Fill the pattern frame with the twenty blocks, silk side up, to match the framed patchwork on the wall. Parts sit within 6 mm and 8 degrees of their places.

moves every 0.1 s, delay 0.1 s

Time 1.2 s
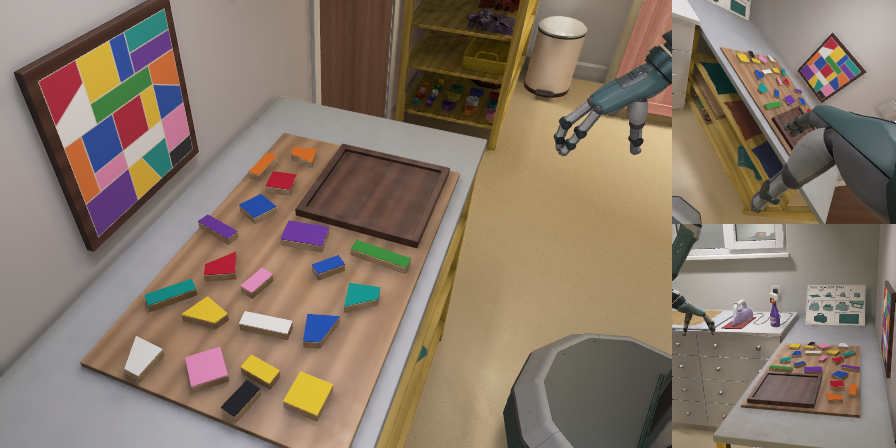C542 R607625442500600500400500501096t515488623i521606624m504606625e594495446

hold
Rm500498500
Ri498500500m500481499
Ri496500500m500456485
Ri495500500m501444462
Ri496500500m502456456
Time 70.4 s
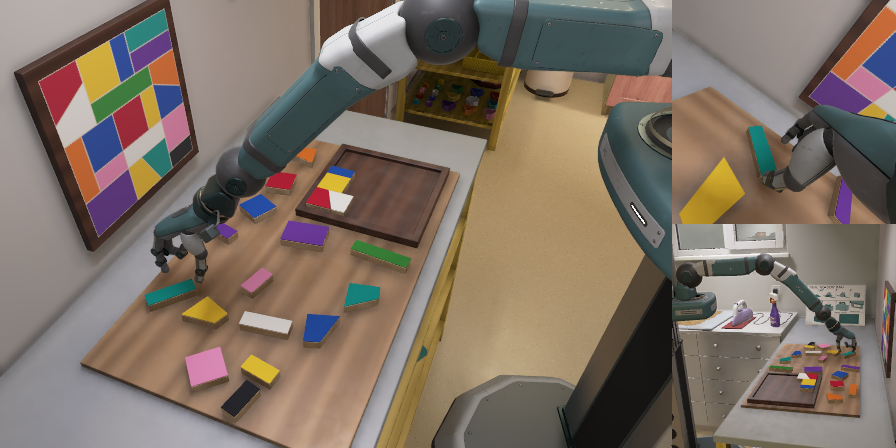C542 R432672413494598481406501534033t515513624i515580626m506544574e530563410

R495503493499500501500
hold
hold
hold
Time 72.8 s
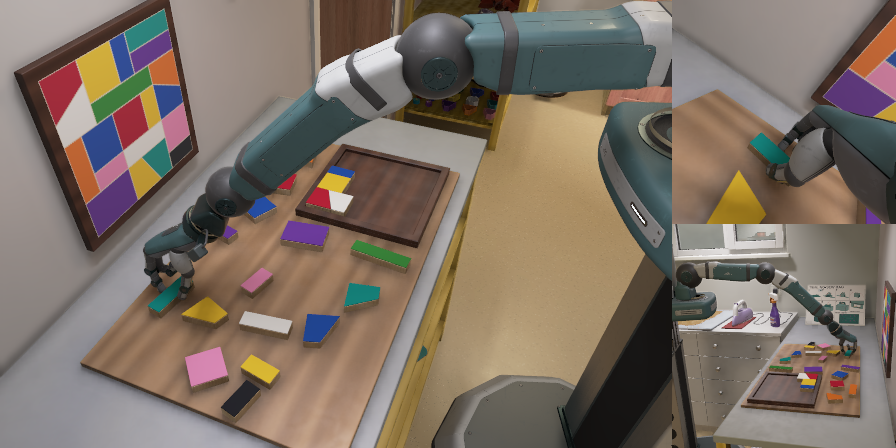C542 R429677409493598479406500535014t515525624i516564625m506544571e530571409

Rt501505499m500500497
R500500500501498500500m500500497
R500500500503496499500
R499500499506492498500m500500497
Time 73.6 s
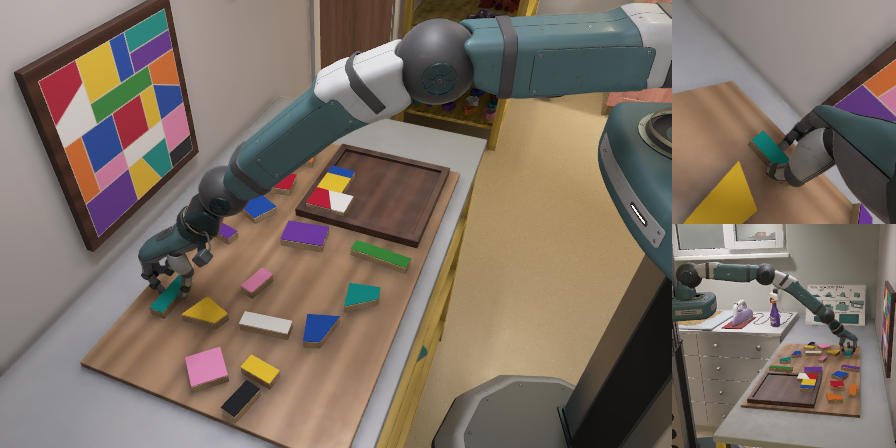C542 R429677409498600492401500517014t516525624i515564625m507544565e530573408

R500500498511485499500
R500500498510485500500
R500500498510486500500
R500500498510486501500
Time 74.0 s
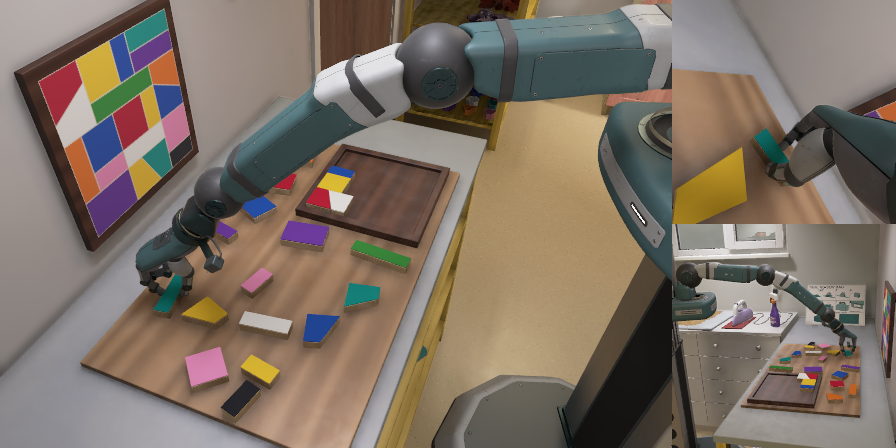C542 R429677409499600508400500494014t516525624i515564625m507544565e530574407

R501500497511485502500
R501500497511485502500
R501500498511486502500
R502501499511487503500
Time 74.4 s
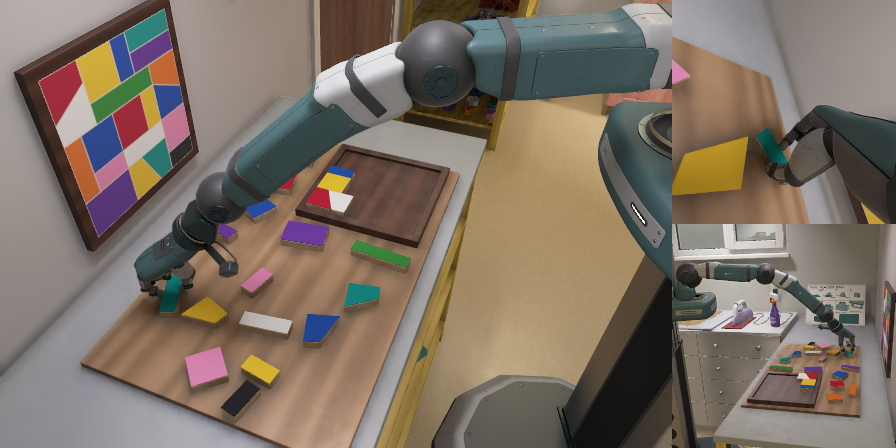C542 R429677409493597524404500472014t516525624i515564625m507544565e529572405

R502501498511487504500
R502501498511487505500
R502501499511487506500
R502501499511488506500
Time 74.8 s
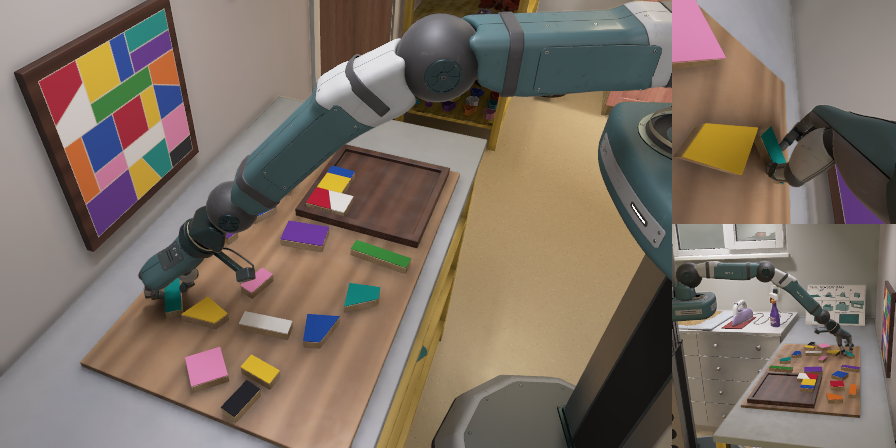C542 R429677409480591537412500453013t516525624i515564625m507544565e529570404

R502501499510490506500
R501501499507493505500
R501499499505496503500t499505499m500501499
R501494499502498501500
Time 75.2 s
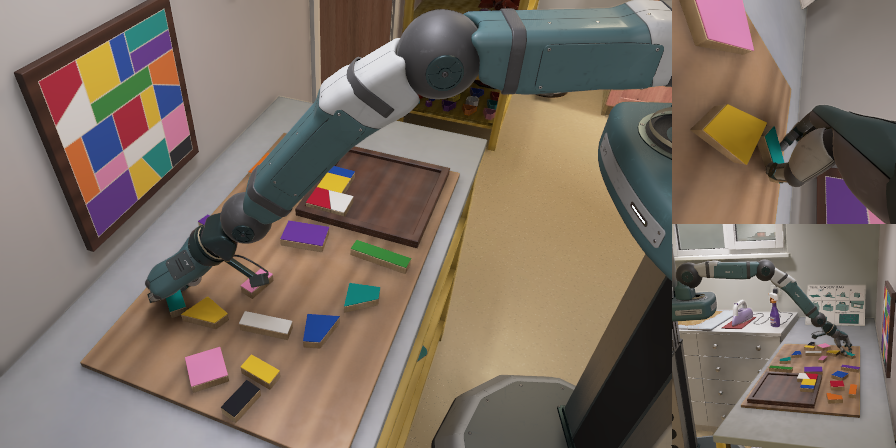C542 R429677409468583545419500442013t516525624i515564625m507544565e529569404

R501486501
R506481508500501500500
R512478517499503500500
R523483531498506499500
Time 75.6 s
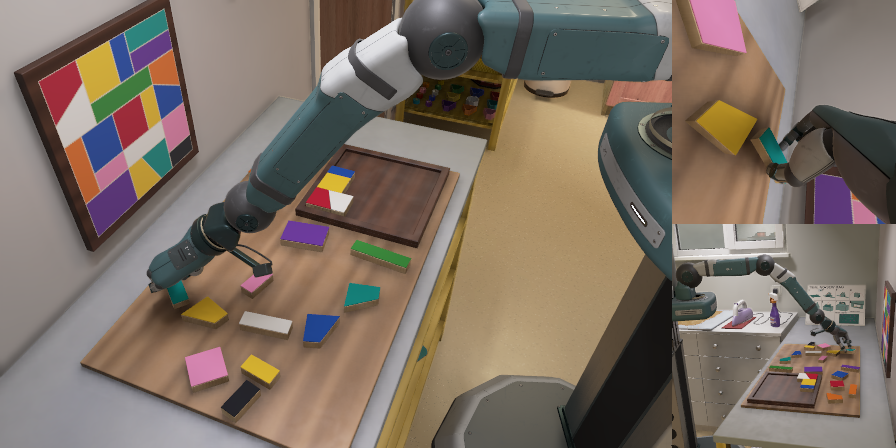C542 R431671411467582546419500442014t515525624i515564625m507545564e530562404

R532489544498509498500
R536493549498510499500
R537495550498511499500
R537496550498511498500
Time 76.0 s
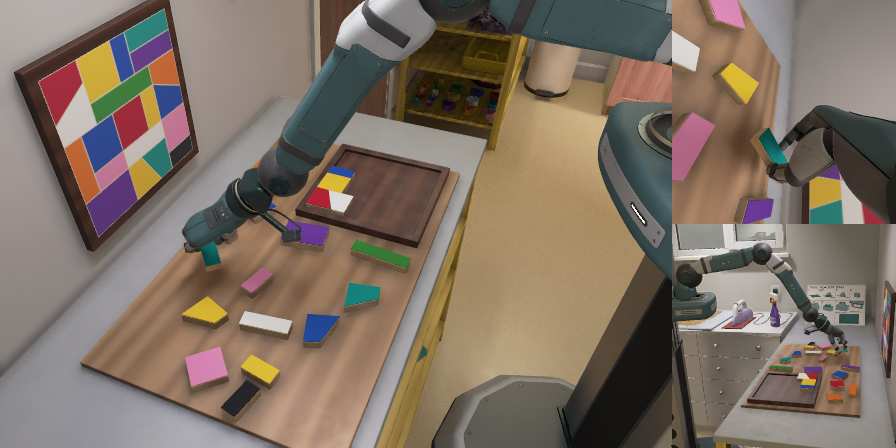C542 R445666429474584548412499453014t515525624i515564625m507545564e532549412

R537497551498512498500
R538498552498512499500
R538498552498512499500
R537498552498513499500
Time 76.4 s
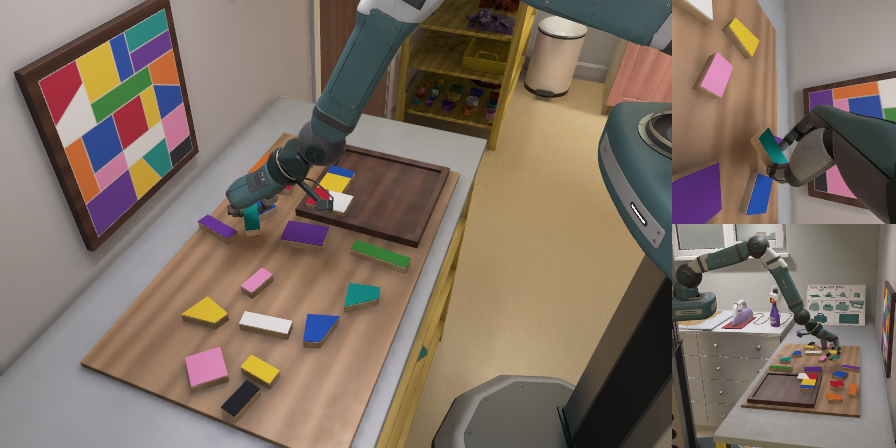C542 R461665450484586548405500470014t515525624i515564625m507545564e537542423

R537499552498513499500
R538500552498513499500
R538501552498513499500
R538502552498513500500
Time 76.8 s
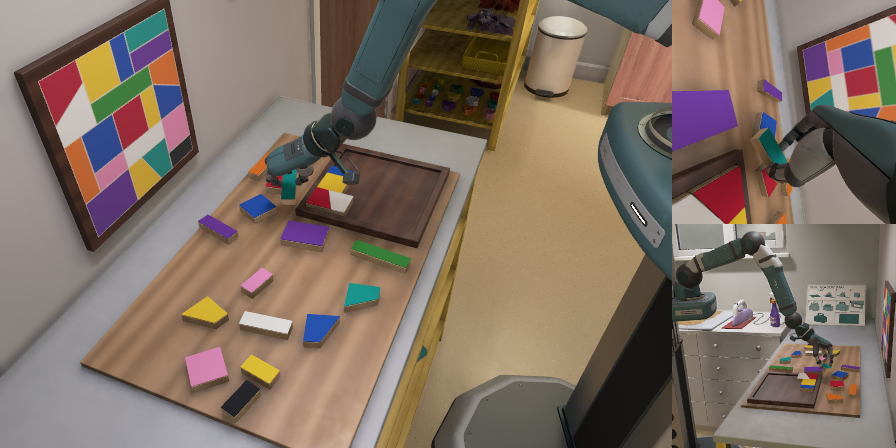C542 R477665472495588547401500489014t515525624i515564625m507545564e543538435

R538503552498514500500
R537504550498513500500
R536504547498512500500
R531504541499511500500
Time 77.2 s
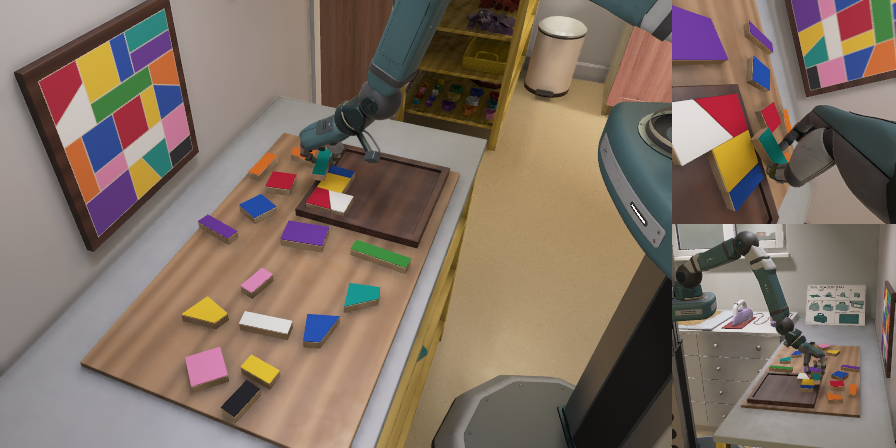C542 R493666494504589545400500509014t515525624i515564625m507545564e550538448

R525504534499509500500
R518504524499506500500t502506499
R512504515500504500500
R506502508
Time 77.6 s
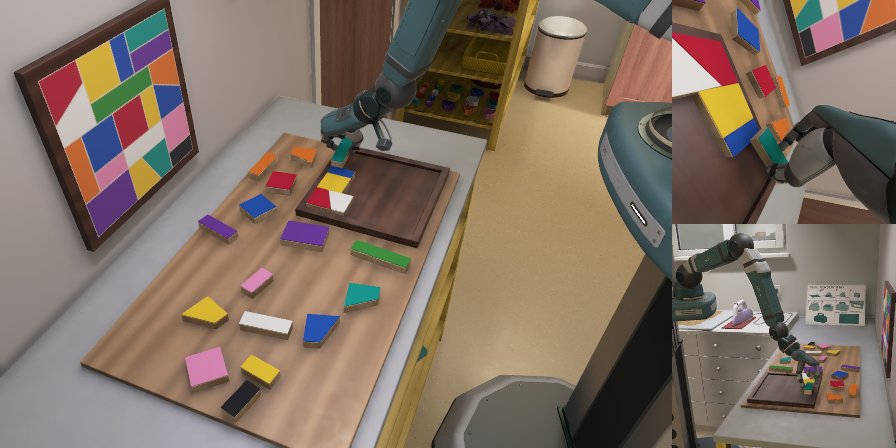C542 R503668506509590542402500521014t515526624i515564625m507545564e555540455

hold
hold
hold
R501501501501501501500
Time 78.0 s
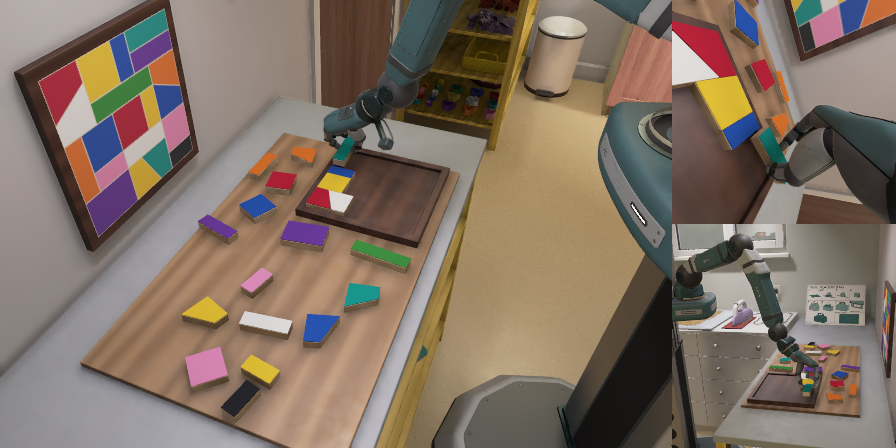C542 R504669507509590542402500522014t516526624i515564625m507545564e556540457

R502502502502501503500
R502503501503501504500t500505499
R502504500504500504500
R501507499
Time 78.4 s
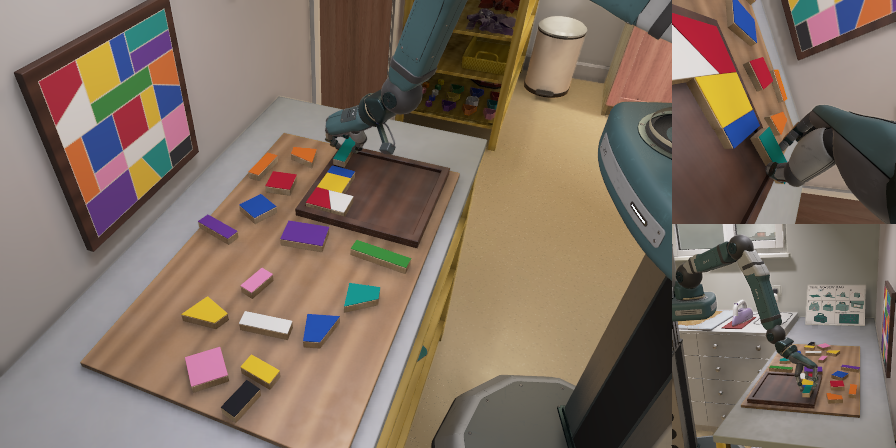C542 R504670508506589545403495523014t516526624i515564625m507545564e556541457

R500510499501500501500
R499509499
R499506499
R499504500
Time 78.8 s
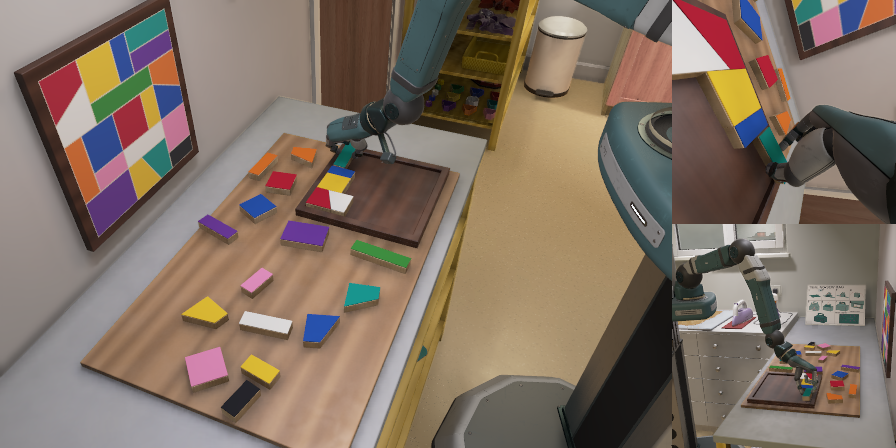C542 R504673508504588547403493523014t516526624i515564625m507545564e555545458

R499504500t500504499i501496499
Rt500501500i500499500
Rt500499500i500501500
Rt500497500i500503500
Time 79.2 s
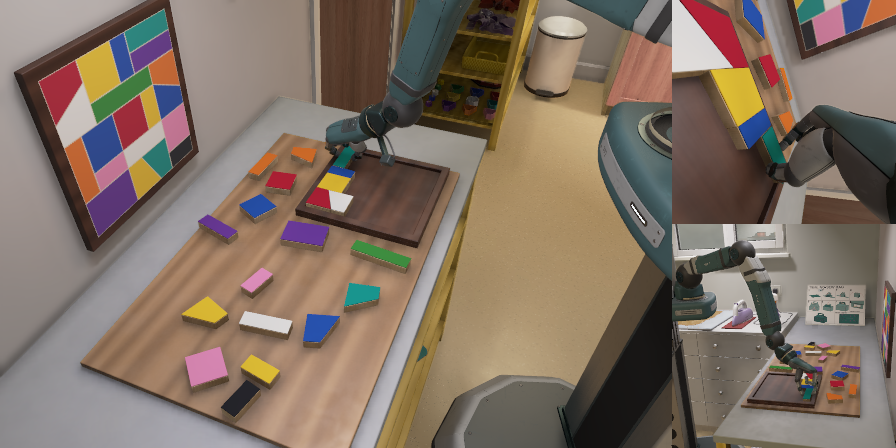C542 R504674508504588547403493523014t516525624i515565625m507545564e554546458

Rt500495500i500505500
Rt500494500i500508500m500500502
Rt500497500m500500506
hold
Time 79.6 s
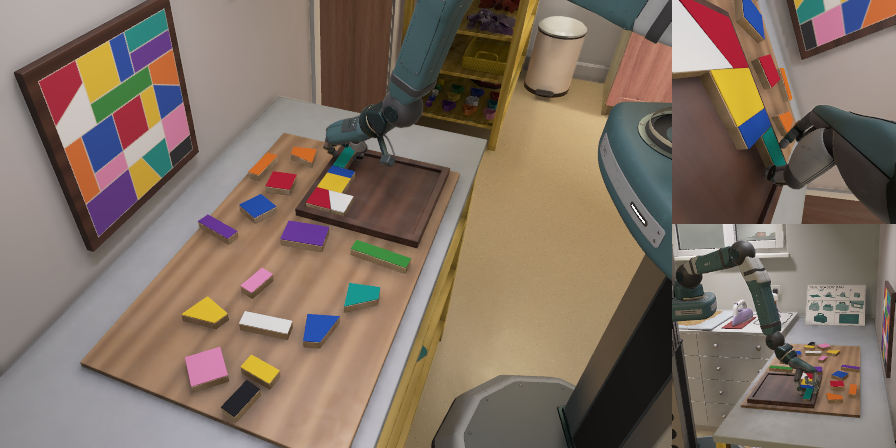C542 R504674508504588547403493523023t516520624i515571625m507545565e554546458

Rm500500506
Rm500499505
Rt499500500
hold
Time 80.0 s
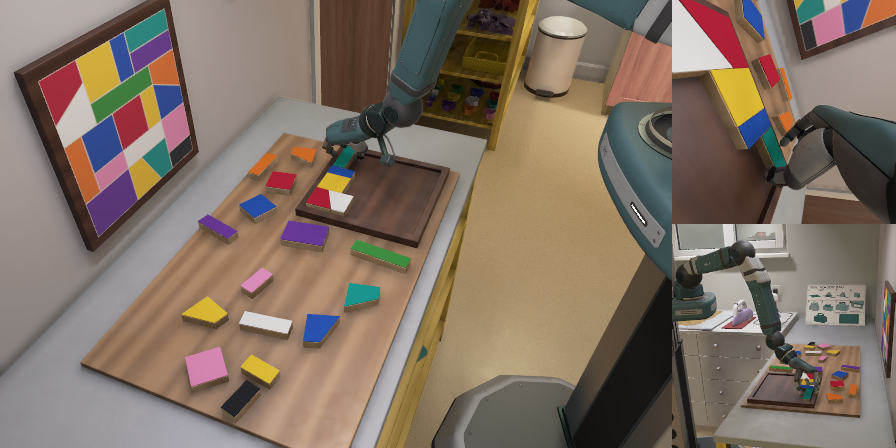C542 R504674508504588547403493523024t516520624i515574625m507544573e554546458

hold
R500493500
R498487499500500500500
R489485491499498500500
R479486480499495499500t500494500i500506500
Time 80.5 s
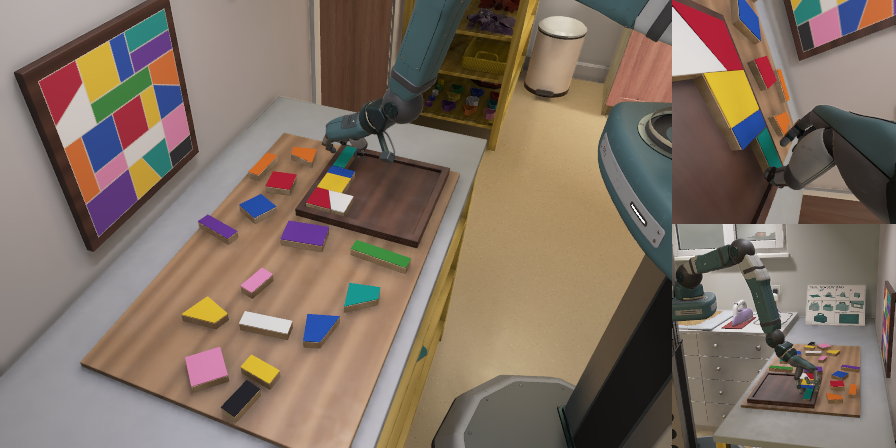C542 R504672508504588547403493522024t515520624i515574625m507543574e555544457

R467490470498492499500
R459493463498491499500
R456496460498490499500
R454497458498490499500
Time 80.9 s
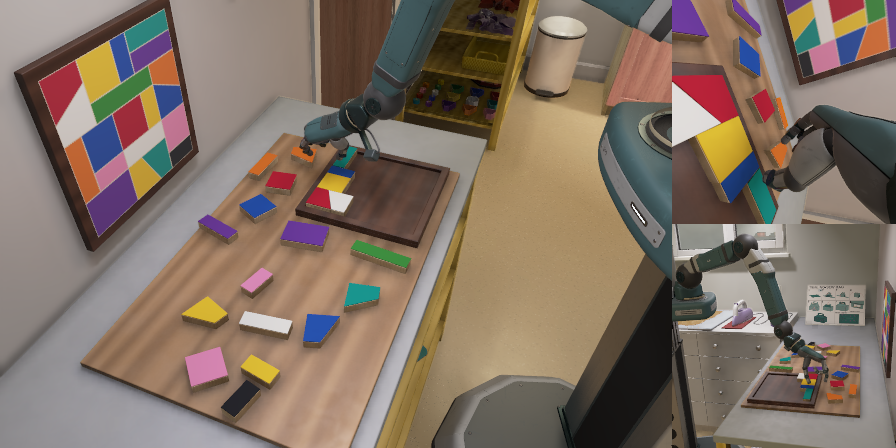C542 R490667496501589545401494512032t515515624i515579625m507543574e550540450

R453500457497491499500
R454502457497491499500
R454504457498491499500
R454505457498491498500
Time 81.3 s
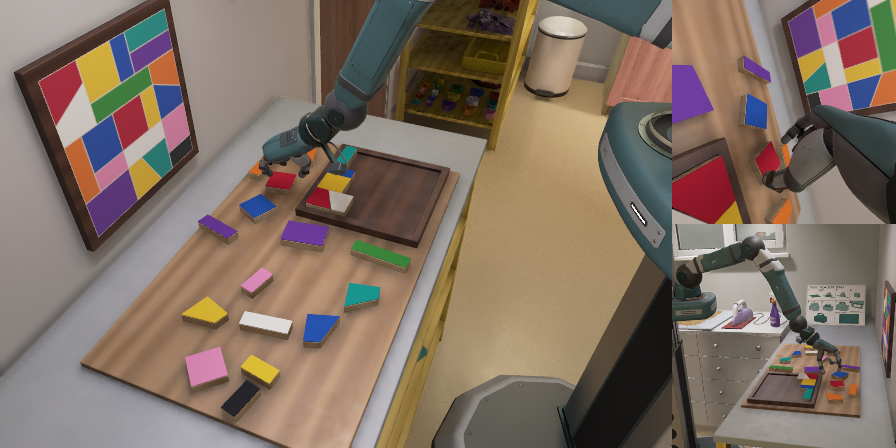C542 R471667478496591541400497498032t515514624i515579625m507543574e542543439

R455506459498492498500
R457507461498493499500
R464508466499494499500
R472507472499495500500
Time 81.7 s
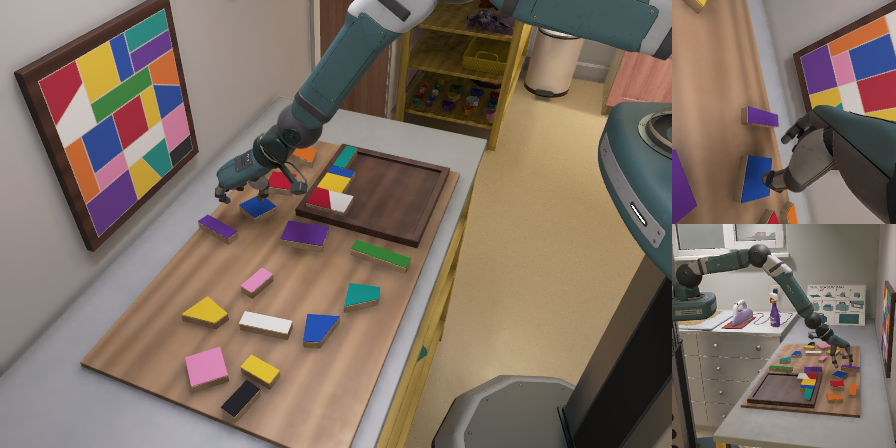C542 R451670460494592538401499486032t515514624i515579625m507543574e536552430

R481506480499497500500
R488506488499498500500
R494503494
hold
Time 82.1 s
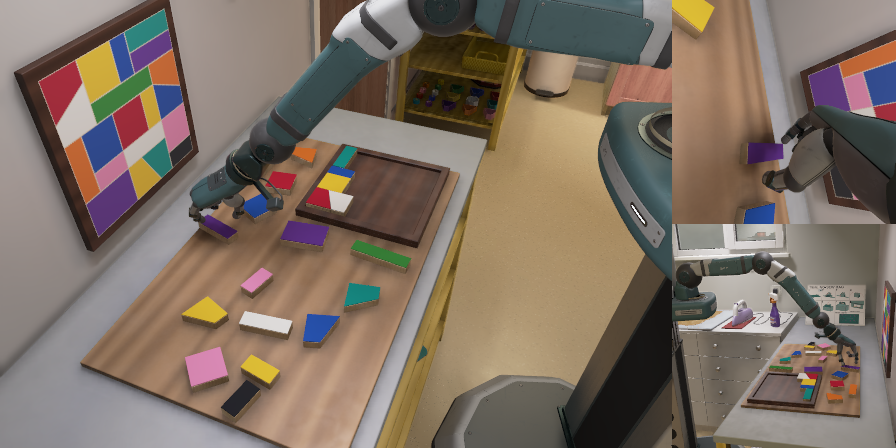C542 R442673452493593537402500481032t515514624i515579625m507543574e533559425

hold
hold
R500505500
R500509500t500501500
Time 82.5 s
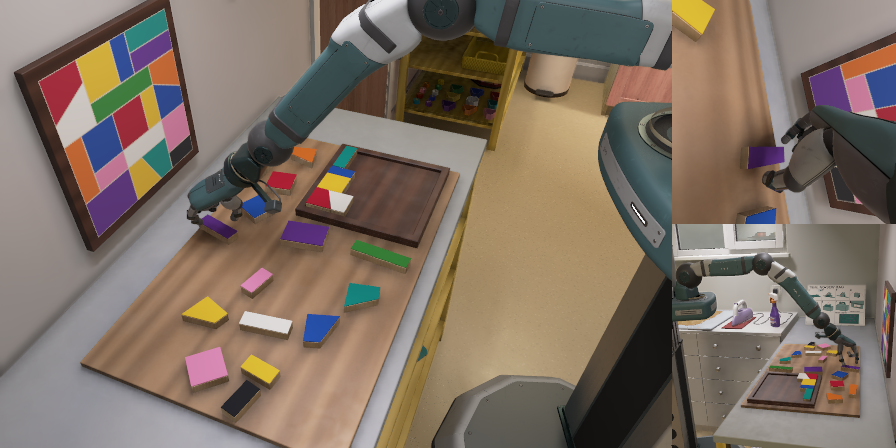C542 R442673451493593537402500481032t515514624i515579625m507543574e533560425

R500510500t500506500i500496500m500500499
R500509500t500501500i500500501m500500501
R500506500t500504500i500496500m500500499
Rt500499500i500501500m500500501
